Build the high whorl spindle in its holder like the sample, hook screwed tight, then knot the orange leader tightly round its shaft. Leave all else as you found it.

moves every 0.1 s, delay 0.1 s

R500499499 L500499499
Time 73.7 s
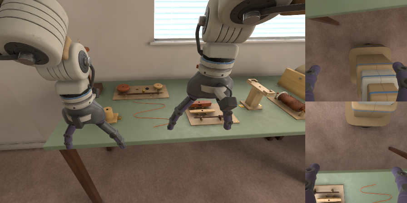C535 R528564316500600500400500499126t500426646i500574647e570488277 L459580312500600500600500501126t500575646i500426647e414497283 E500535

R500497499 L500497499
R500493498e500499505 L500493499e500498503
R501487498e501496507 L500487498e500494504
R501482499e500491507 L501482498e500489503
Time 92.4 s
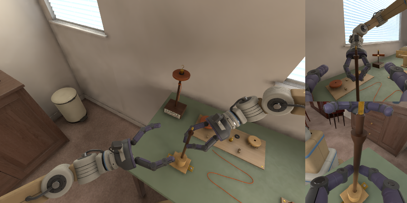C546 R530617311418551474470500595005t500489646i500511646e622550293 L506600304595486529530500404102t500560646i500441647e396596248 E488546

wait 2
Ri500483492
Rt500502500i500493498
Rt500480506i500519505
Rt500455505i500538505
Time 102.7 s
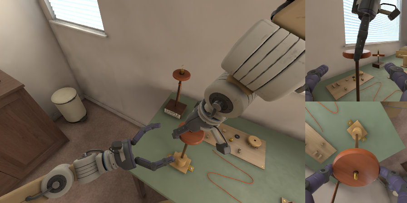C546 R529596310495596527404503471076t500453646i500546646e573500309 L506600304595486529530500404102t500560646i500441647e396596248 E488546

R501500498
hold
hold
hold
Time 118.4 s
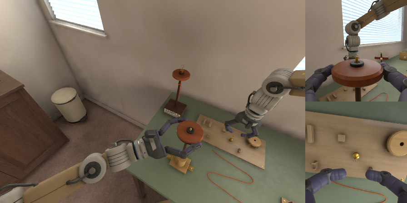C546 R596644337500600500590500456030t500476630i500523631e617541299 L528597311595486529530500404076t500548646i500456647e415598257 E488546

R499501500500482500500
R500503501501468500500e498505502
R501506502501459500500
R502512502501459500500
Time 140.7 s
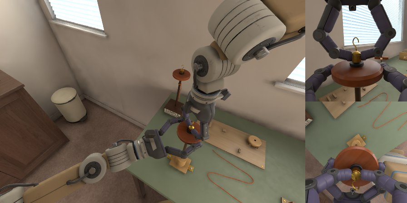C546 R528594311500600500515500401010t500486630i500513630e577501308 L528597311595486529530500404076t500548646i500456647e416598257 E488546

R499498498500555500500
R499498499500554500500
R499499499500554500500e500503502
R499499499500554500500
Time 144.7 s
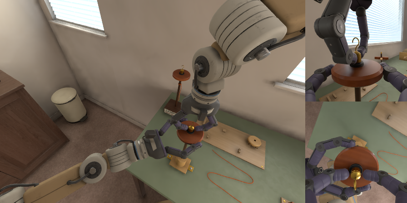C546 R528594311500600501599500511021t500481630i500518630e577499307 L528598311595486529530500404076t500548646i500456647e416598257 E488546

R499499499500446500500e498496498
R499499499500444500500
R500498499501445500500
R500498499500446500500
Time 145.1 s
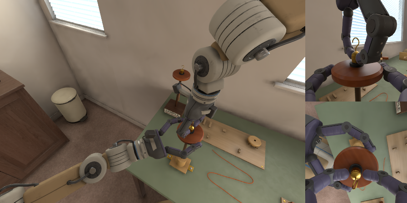C546 R528594311500600501560500580021t500481630i500518630e577497306 L528598311595486529530500404076t500548646i500456647e416598257 E488546

R499499499500446500500e497497498
R499499499500449500500t500506500i500495500
R500499499500461500500
R499499499500476500500t500505500i500495500
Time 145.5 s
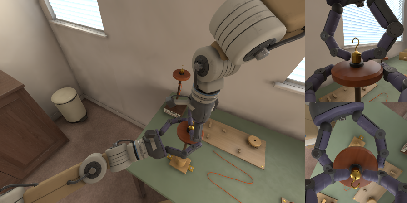C546 R528594311500600500499500600016t500484630i500516631e576496306 L528598311595486529530500404076t500548646i500456647e416598257 E488546

R500499499500489500500t500499500i500495500 Lt500473497i500537490
Rt500502498i500495497
R500499499t500506496i500490494
Rt500510494i500487491
R500498499501504499500t500509495
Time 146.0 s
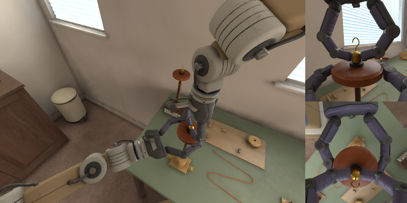C546 R528594311500600500484500599012t500485630i500513630e576496306 L528598311595486529530500404076t500548646i500456646e416598257 E488546

R500498499501522499500t500509495i500486492
R500498499500543500500
R500498498500553501500e502502501
R500498498500554500500
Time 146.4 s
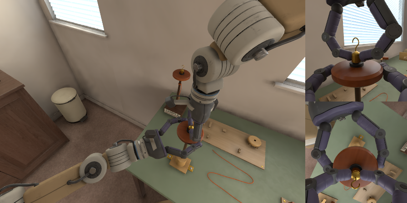C546 R528594311500600500526500597011t500485629i500513630e576497306 L528598311595486529530500404076t500548646i500456646e416598257 E488546

R500498498500555500500
R500499499500555500500
R500499498500555500500e501503502
R500498498500554500500
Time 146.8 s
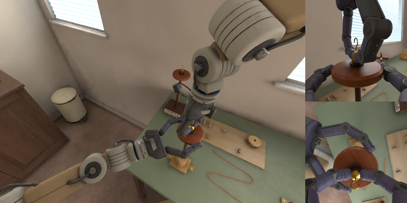C546 R528594311500600500588500548010t500486629i500513630e576498307 L528598311595486529530500404076t500548646i500456646e416598257 E488546

R500499498500555500500
R500499498500555500500
R500499498500556500500e500502501
R499499498500555500500
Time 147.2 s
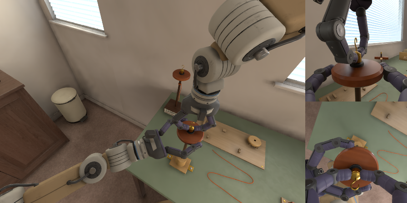C546 R528594311500600500595500469010t500486629i500513630e577500308 L528598311595486529529500404076t500548646i500456646e416598257 E488546

R499499498500554500500
R499499498500555500500
R499499499500554500500e500502502
R499499498500554500500
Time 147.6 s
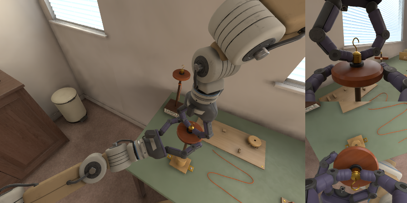C546 R528594311500600500543500410010t500486629i500513630e577501309 L528597311595486529530500404076t500548646i500456646e416598257 E488546

R499499498500555500500
R499499499500555500500
R499499499500554500500e499502501
R499499499500555500500
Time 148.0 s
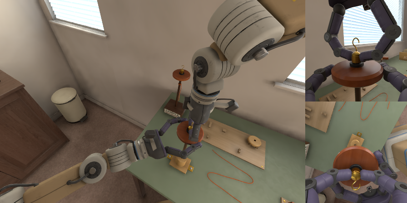C546 R528594311500600500464500407010t500486629i500513630e577502309 L528598311595486529530500404076t500548646i500456646e416598257 E488546

R499499499500554500500
R499499499500555500500
R499499499500555500500
R499499499500555500500e500502501
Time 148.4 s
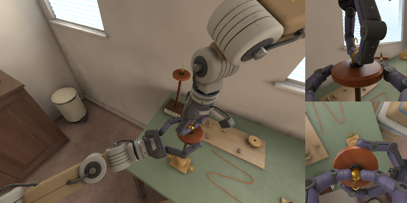C546 R528594311500600500408500462010t500486629i500513630e578504311 L528598311595486529530500404076t500548646i500456646e416598257 E488546

R500499499500555500500
R500499499500554500500
R500499500500555500500
R500499500500552500500t500507497i500489495e500502501
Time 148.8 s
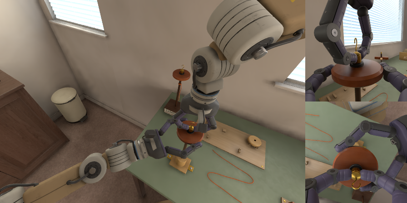C546 R528594311500600500405500532010t500486629i500513630e578505311 L528597311595486529530500404076t500548646i500456646e416598257 E488546

R500499499501539500500t500502499i500496498
R500499499501524500500t500499500i500501500
R500499499500511500500t500497500i500503500
Rt500496500i500504500
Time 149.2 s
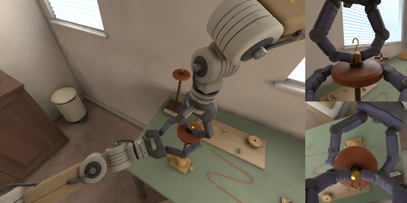C546 R528594311500600501440500580013t500485629i500514630e578506311 L528597311595486529530500404076t500548646i500456646e416598257 E488546

hold
Rt500499500
R499499498500496500500i500502500
R499498498500477500500
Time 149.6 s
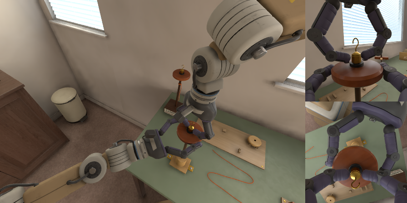C546 R528594311500600500440500580019t500481629i500517630e578506311 L528597311595486529530500404076t500548646i500456646e416598257 E488546

R499498498500457499500
R500499499500447499500t500499500e497496499
R500499499500447500500t500499501
R500499498500446500500
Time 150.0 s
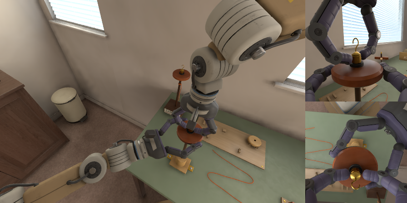C546 R528594311501600500404501530020t500481629i500518630e577505311 L528598311595486529530500404076t500548646i500456646e416598257 E488546

R500499498500446500500e499497498
R499499498500445500500
R500498498500445500500
R500498499500446500500
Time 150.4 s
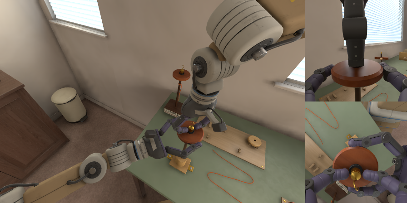C546 R528594311500600500413501451021t500481630i500518630e577503310 L528597311595486529530500404076t500548646i500456646e416598257 E488546

R500499499500445500500e498495498
R500499498500445499500
R500499498500446499500
R500499499500446500500
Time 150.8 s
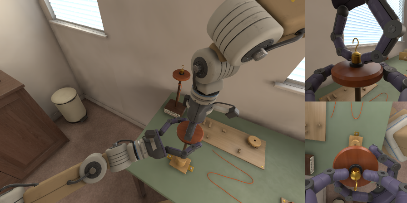C546 R528594311501600500476501403021t500481630i500518630e577502309 L528598311595486529530500404076t500548646i500456646e416598257 E488546

R500498499500446500500e500497498
R501498499500445500500
R500499499500445500500
R500499499500446500500e498496498
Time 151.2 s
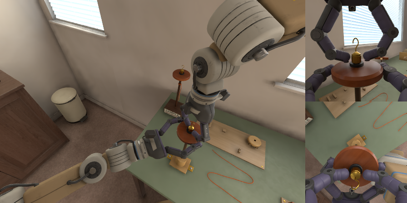C546 R528594311501600500545500411021t500481630i500518630e577501309 L528598311595486529530500404076t500548646i500456646e416598257 E488546

R500499499500446500500
R500499499500446500500
R500499499500445500500
R500498499500445500500e497496497
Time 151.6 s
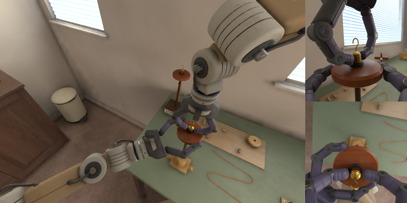C546 R528594311500600500598500480021t500481630i500518630e577500308 L528598311595486529530500404076t500548646i500456646e416598257 E488546

R500498499500445500500
R499499499500445500500
R499499500500445500500
R500499500500446500500e496496497
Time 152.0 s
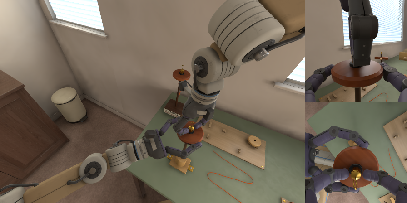C546 R528594311500600500582500558021t500481630i500518630e576498307 L528598311595486529530500404076t500548646i500456646e416598257 E488546

R500499499500445500500
R499498498500445500500
R499498499500448500500t500505500i500495501
R499499499500461500500
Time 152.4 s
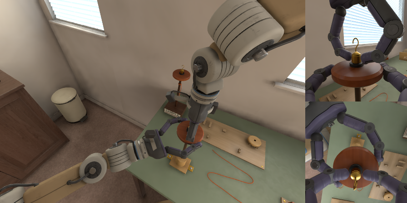C546 R528594311500600500514500599021t500481630i500518630e575496306 L528598311595486529530500404076t500548646i500456646e416598257 E488546

R500499499500476500500t500505500i500495500
R500499499500489500500t500499500i500494500
Rt500501498i500495497
Rt500507495i500488492
